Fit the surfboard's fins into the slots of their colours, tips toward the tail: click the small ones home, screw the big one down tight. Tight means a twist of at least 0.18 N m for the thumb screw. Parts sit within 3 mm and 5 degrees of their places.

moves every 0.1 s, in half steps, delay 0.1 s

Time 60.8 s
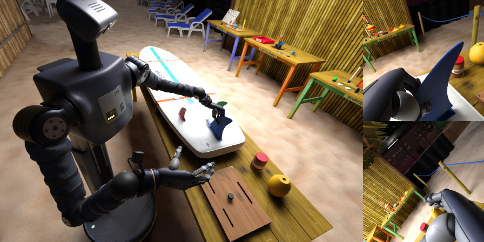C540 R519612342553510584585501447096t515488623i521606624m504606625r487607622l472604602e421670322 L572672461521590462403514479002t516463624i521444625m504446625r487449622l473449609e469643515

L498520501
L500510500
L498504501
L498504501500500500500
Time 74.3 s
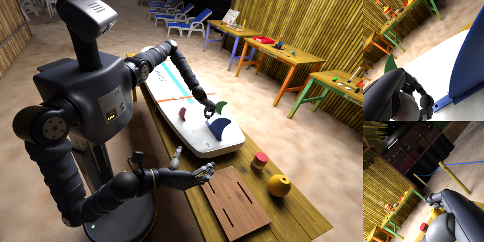C540 R519612342553510584585501447096t515488623i521606624m504606625r487607622l472604602e422670322 L561683489502600500407502464012t515472624i515434625m507455563r490457556l478458551e489589525

hold
hold
L499502498501500502500
L497504497
L499508498
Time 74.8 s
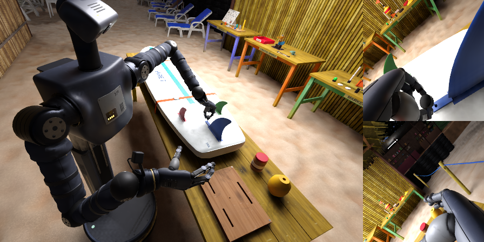C540 R519612342553510584585501447096t515488623i521606624m504606625r487607622l472604602e422670322 L561683489501600501407501464012t515472624i515434625m507455563r490457556l478458551e489589525

L499510498
L500512500
L498512501
L498512501
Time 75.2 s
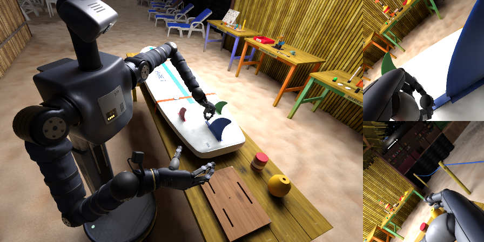C540 R519612342553510584585501447096t515488623i521606624m504606625r487607622l472604602e422670322 L561686489501600501407501464012t515472624i515434625m507455563r490457556l478458551e489591525

L500512500
L500512500
L500510500
hold
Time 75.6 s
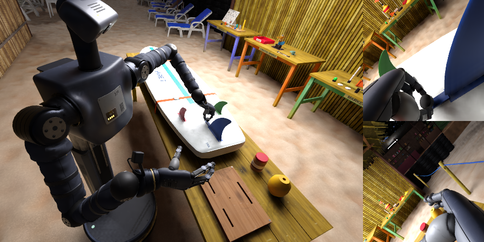C540 R519612342553510584585501447096t515488623i521606624m504606625r487607622l472604602e422670322 L561688489501600501407501464012t515472624i515434625m507455563r490457556l478458551e489594525

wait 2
Lt500490497i502510497
Lt500497499i501503499
Lt500501500i500499500
Lt500502500i500498500
Lt500503500i500497500
Lt500504500i500496500
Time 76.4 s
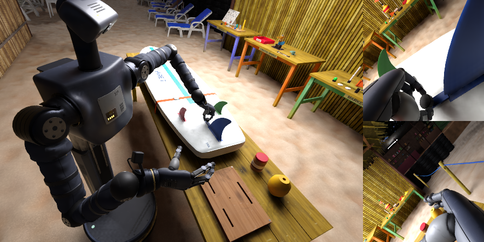C540 R519612342553510584585501447096t515488623i521606624m504606625r487607622l472604602e422670322 L561689489501600501407501464015t515474624i515432625m507455563r490457556l478458551e489594525

Lm500500501
Lm500501505r500501502l500502503
Lm500500506r500502506l501502506
Lt500501500m500500506r500501504l500501504
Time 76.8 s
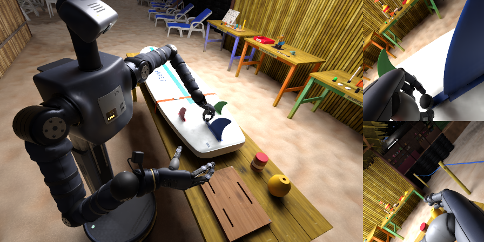C540 R519612342553510584585501447096t515488623i521606624m504606625r487607622l472604602e422670322 L561689489501600501407501464020t515477624i515428625m507456566r490458557l478460553e489594525

Lm500500506r500503504l500500502
Lm500501505r500502504l500500502
hold
L499500503
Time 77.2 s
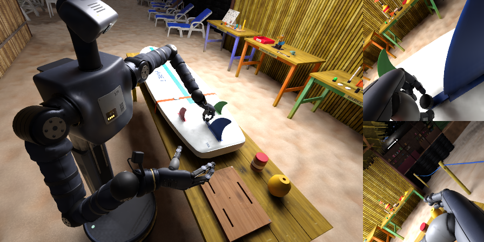C540 R519612342553510584585501447096t515488623i521606624m504606625r487607622l472604602e422670322 L561689489501600501407501464020t515478624i515428625m507457573r490461563l478460557e489594525

L491500519r500499502l500500502
L485500534499500503500
L478500515
L477500486l501501501
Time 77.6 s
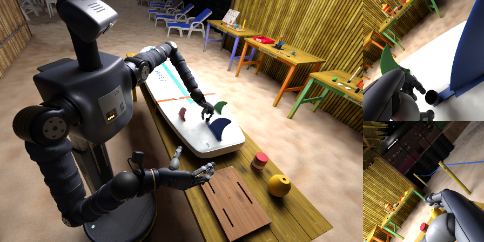C540 R519612342553510584585501447096t515488623i521606624m504606625r487607622l472604602e422670322 L559689493500600500407500464020t515478624i515428625m507457574r490460566l478460559e489590525

L493500471
L511500469
L511500463i501503500
L506500460i501506499
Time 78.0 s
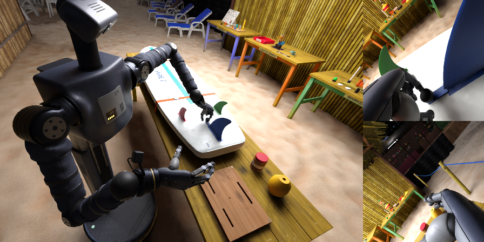C540 R519612342553510584585501447096t515488623i521606624m504606625r487607622l472604602e422670322 L558689488500600500407500463023t515478624i514423626m507457574r490460566l479461560e489592526

L516500470i501508499
L532500488500500500500i501508499
L537498511i500503500
L531500526i500499500
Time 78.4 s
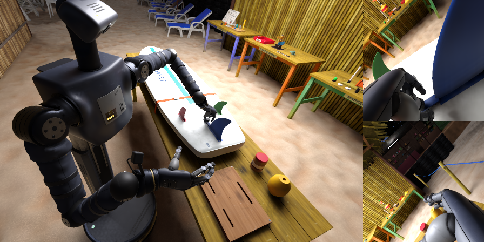C540 R519612342553510584585501447096t515488623i521606624m504606625r487607622l472604602e422670322 L563689484500600500407500463019t515478624i515430625m507457574r490460566l479461560e490600525

L510500531
L491498530
L486498536
L490500541t495496500
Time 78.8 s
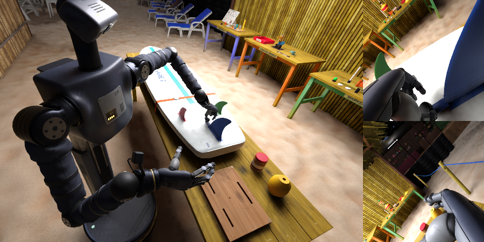C540 R519612342553510584585501447096t515488623i521606624m504606625r487607622l472604602e422670322 L564689489500600500407500463025t519482625i515429625m507457574r490460566l479461560e490598525

L482500531t494493499
L468502512t496491499
L463502489t499496499
L469498474t501500500
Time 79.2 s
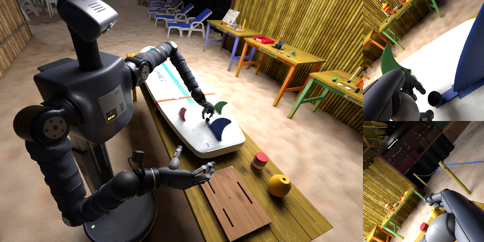C540 R519612343553510584585501447096t515488623i521606624m504606625r487607622l472604602e422670322 L559689494500600500407500463019t513477624i515429625m507457574r490460566l479461560e489590526

L490498469
L509500470
L511500463t501501500i501503500
L506502460i502506500
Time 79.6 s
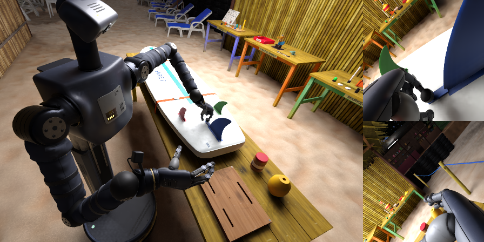C540 R519612343553510584585501447096t515488623i521606624m504606625r487607622l472604602e422670322 L558689489500600500407500463022t514477624i514423625m507457574r490460566l479461560e489592526

L516500470i502508500
L532500488i501508499
L539498511i500503500
L531502526i499499500
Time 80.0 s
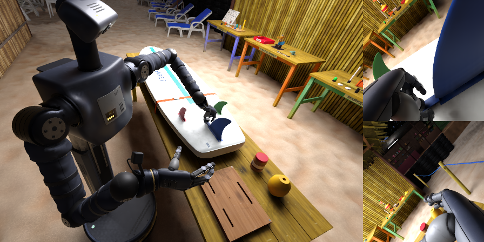C540 R519612342553510584585501447096t515488623i521606624m504606625r487607622l472604602e422670322 L563689484500600500407500463019t515478624i516431625m507457574r490460566l479461560e490600525

L510500531
L489498531
L486498536i500499500
L491500538t494496500
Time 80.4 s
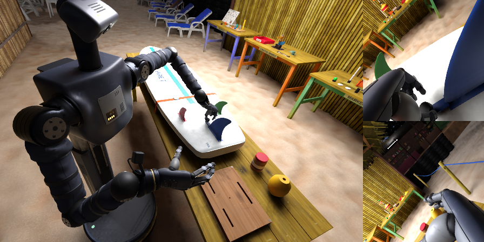C540 R519612342553510584585501447096t515488623i521606624m504606625r487607622l472604602e422670322 L564689489500600500407500463024t520482625i515429625m507457574r490460566l479461560e490598525

L482500531t494493500
L469500514t496490499
L463500489t499495499
L468498472t501500500
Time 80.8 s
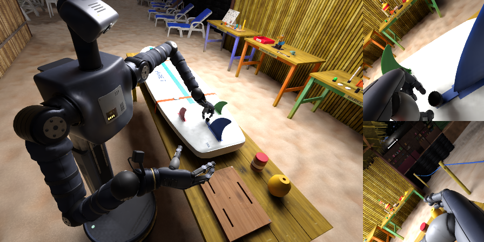C540 R519612343553510584585501447096t515488623i521606624m504606625r487607622l472604602e422670322 L559689494500600500407500463019t513476624i515429625m507457574r490460566l479461560e489590526

L490498468
L509502470
L512502465t501501500i501504500
L506502460i502507500
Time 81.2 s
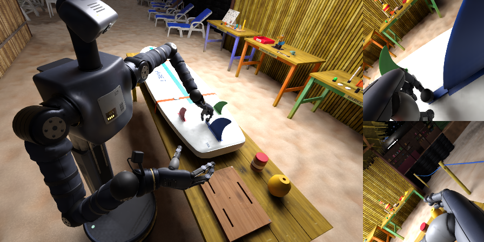C540 R519612342553510584585501447096t515488623i521606624m504606625r487607622l472604602e422670322 L558689488500600500407500463022t514477624i514423626m507457574r490460566l479461560e489592526

L516500470i501508499
L532500488i501508499
L537498511i500502499
L529500527i500499500
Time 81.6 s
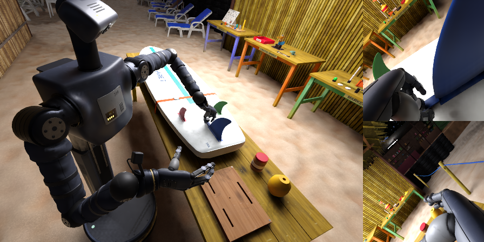C540 R519612342553510584585501447096t515488623i521606624m504606625r487607622l472604602e422670322 L563689484500600500407500463019t515478624i516431625m507457574r490460566l479461560e490600525

L510500531i499498500
L491500530
L488500535
L492500540t494497499
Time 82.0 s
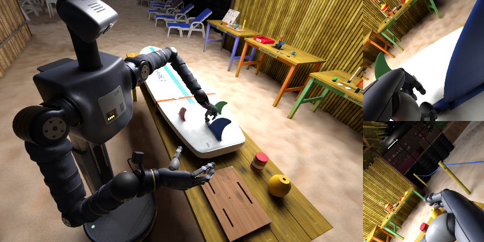C540 R519612342553510584585501447096t515488623i521606624m504606625r487607622l472604602e422670322 L564689489500600500407500463024t520482625i515429625m507457574r490460566l479461560e490598525

L482500531t494493499
L469502514t495490499
L461502489t499495500
L469498474t501500500
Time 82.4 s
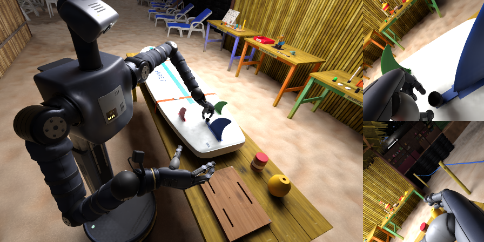C540 R519612343553510584585501447096t515488623i521606624m504606625r487607622l472604602e422670322 L559689494500600500407500463018t513476624i515429625m507457574r490460566l479461560e489590526

L490496468t502502500
L509500470
L513502462i501503500
L506502460i502506500
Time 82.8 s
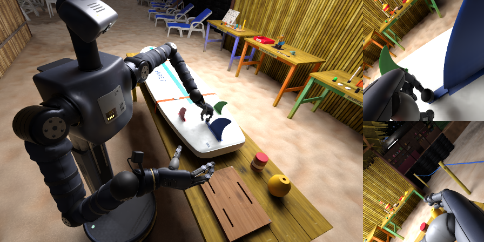C540 R519612343553510584585501447096t515488623i521606624m504606625r487607622l472604602e422670322 L558689489500600500407500463022t515478624i513423625m507457574r490460566l479461560e489592526

L516500470i502508500
L529498487
L527498498
Li499499500
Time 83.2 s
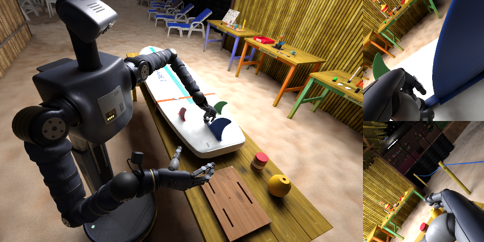C540 R519612342553510584585501447096t515488623i521606624m504606625r487607622l472604602e422670322 L563689483500600500407500463019t515478624i516430626m507457574r490460566l479461560e490600525

hold
hold
Li500499500
hold
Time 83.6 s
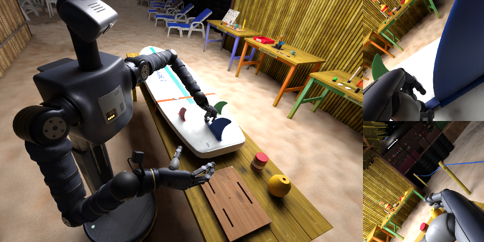C540 R519612342553510584585501447096t515488623i521606624m504606625r487607622l472604602e422670322 L563689484500600500407500463020t515478624i515429626m507457574r490460566l479461560e490601525

L506500506
L519500519
L515500529
L497500530
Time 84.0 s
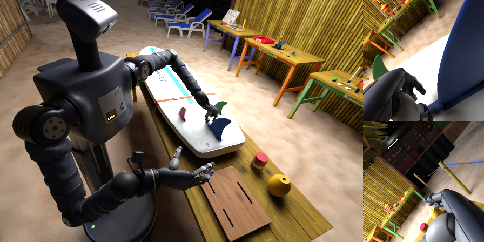C540 R519612342553510584585501447096t515488623i521606624m504606625r487607622l472604602e422670322 L566689486500600500407500463020t515478624i515429626m507457574r490460566l479461560e490601525

L485500532
L489500539
L489500537t494495500
L476502522t495491499
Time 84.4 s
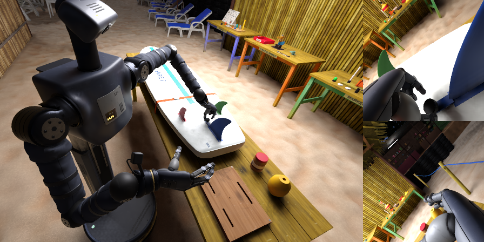C540 R519612342553510584585501447096t515488623i521606624m504606625r487607622l472604602e422670322 L563689492500600500407500463027t517485625i515429626m507457574r490460566l479461560e489595525

L464502499t497492499
L464500480t500498500
L478498471t502501500
L501498470
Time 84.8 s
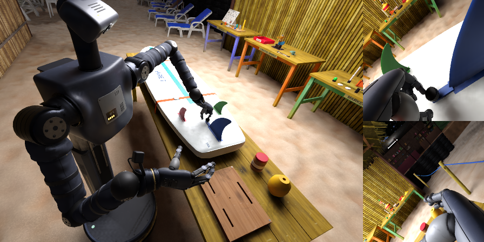C540 R519612342553510584585501447096t515488623i521606624m504606625r487607622l472604602e422670322 L557689492500600500407500463018t513476624i515429626m507457574r490460566l479461560e489589526

L513500467
L508502460i501505499
L511500463i502507499
L524500478i502509499
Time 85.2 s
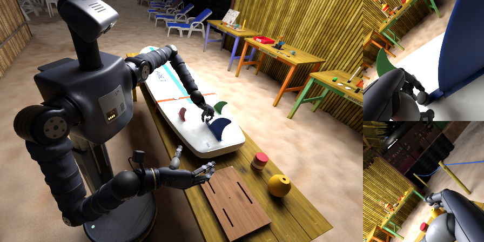C540 R520612343553510584585501447096t515488623i521606624m504606625r487607622l472604602e422670322 L559689485500600500407500463022t515477624i514423626m507457574r490460566l479461560e489595525

L535498499
L536500520i499500500
L520502529i499498500
L497500530
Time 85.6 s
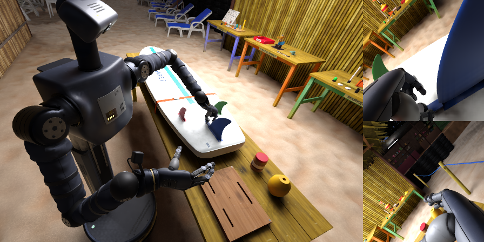C540 R519612342553510584585501447096t515488623i521606624m504606625r487607622l472604602e422670322 L566689486500600500407500463019t515477624i515430625m507457574r490460566l479461560e490601525

L487498531t499500500
L491498538t495499500
L489500537t494496499
L474502525t494491499
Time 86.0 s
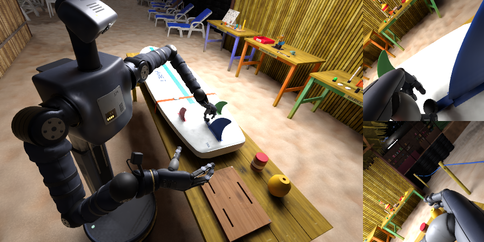C540 R519612342553510584585501447096t515488623i521606624m504606625r487607622l472604602e421670322 L563689492500600500407500463027t517485625i515429625m507457574r490460566l479461560e489595525

L463502501t497492499
L464498480t500498500
L480498469t502501500
L501500468
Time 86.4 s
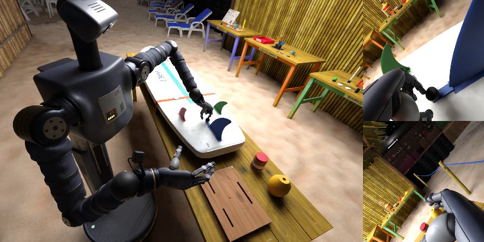C540 R519612342553510584585501447096t515488623i521606624m504606625r487607622l472604602e422670322 L557689492500600500407500463019t513476624i515429625m507457574r490460566l479461560e489589526

L513500467
L509502462i502505500
L510500463i502507500
L524500478i501508500
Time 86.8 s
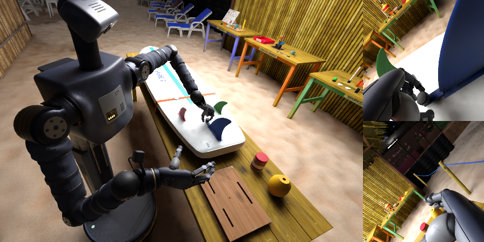C540 R520612343553510584585501447096t515488623i521606624m504606625r487607622l472604602e422670322 L559689485500600500407500463022t515478624i515424626m507457574r490460566l479461560e489595525

L536498501i500507499
L536500520i500501500
L520502529i500498500
L499500530
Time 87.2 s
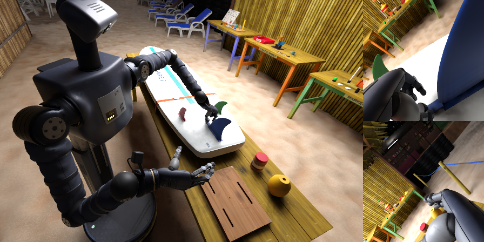C540 R519612342553510584585501447096t515488623i521606624m504606625r487607622l472604602e422670322 L566689486500600500407500463019t515478624i515431625m507457574r490460566l479461560e490601525

L487498531
L489498539
L487500538t494495500
L474500525t494491499
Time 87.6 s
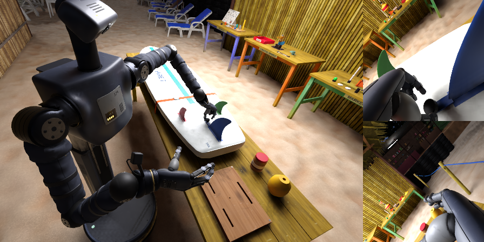C540 R519612342553510584585501447096t515488623i521606624m504606625r487607622l472604602e421670322 L563689492500600500407500463027t517485625i515429625m507457574r490460566l479461560e489595525

L465502501t497492499
L464500480t500498500
L480498469t502501500
L501498468
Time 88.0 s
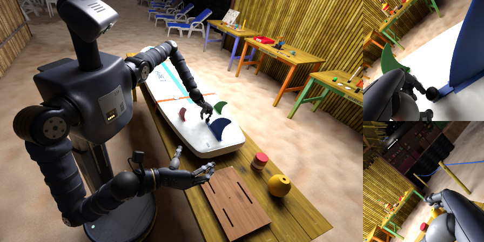C540 R519612342553510584585501447096t515488623i521606624m504606625r487607622l472604602e422670322 L557689492500600500407500463018t513476624i515428625m507457574r490460566l479461560e489589526

L513500467
L508502460i501506499
L510500463i501508499
L524500478i501509499
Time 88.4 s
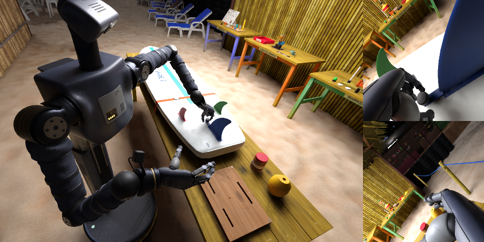C540 R520612343553510584585501447096t515488623i521606624m504606625r487607622l472604602e422670322 L559689485500600500407500463022t515477624i515424626m507457574r490460566l479461560e489595525

L536498501
L536500520i500500501
L520502529i500498500
L499500530
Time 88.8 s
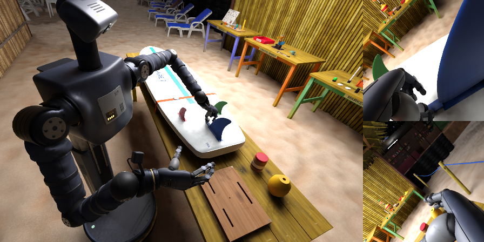C540 R519612342553510584585501447096t515488623i521606624m504606625r487607622l472604602e422670322 L566689486500600500407500463019t515478624i515430626m507457574r490460566l479461560e490601525

L487498531i500499500
L489498539t495498500
L487500538
L474502525t493492499
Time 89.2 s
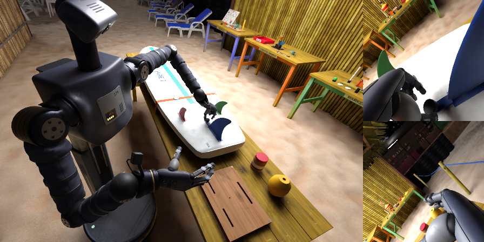C540 R519612342553510584585501447096t515488623i521606624m504606625r487607622l472604602e421670322 L563689492500600500407500463027t519485625i515429625m507457574r490460566l479461560e489595525

L471502509t495491499
L483498499t500498500
L493498498t502501500
hold
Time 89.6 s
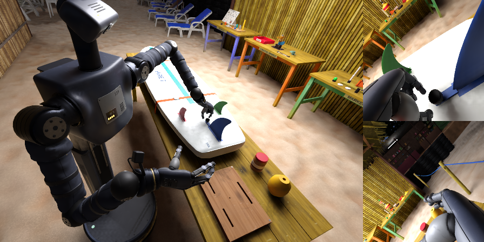C540 R519612342553510584585501447096t515488623i521606624m504606625r487607622l472604602e422670322 L559689494500600500407500463018t513476624i515429626m507457574r490460566l479461560e489589525

hold
hold
L488500487
L479498473
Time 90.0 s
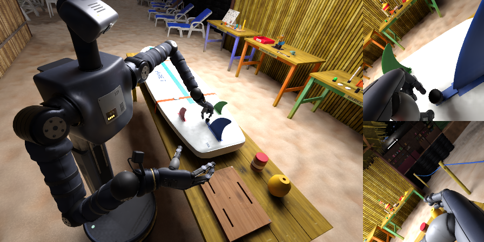C540 R519612342553510584585501447096t515488623i521606624m504606625r487607622l472604602e422670322 L559689494500600500407500463020t515478624i515429626m507457574r490460566l479461560e489589525

L492498467
L511500467
L513500462
L508500460i501506499
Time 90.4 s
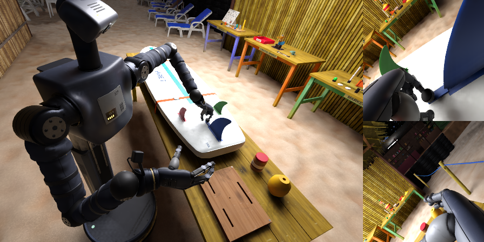C540 R519612343553510584585500447096t515488623i521606624m504606625r487607622l472604602e422670322 L558689489500600501407500463023t515478624i514423626m507457574r490460566l479461560e489592526

L517500467i501508499
L531500486i501508499
L537498511i500502500
L530500528i500499500
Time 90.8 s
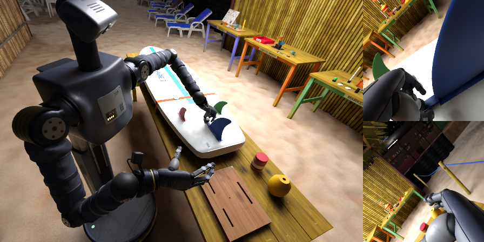C540 R519612342553510584585501447096t515488623i521606624m504606625r487607622l472604602e422670322 L563689484500600500407500463019t515478624i515430625m507457574r490460566l479461560e490601525

L510500532
L491498530
L485498534
L489500539t494496499
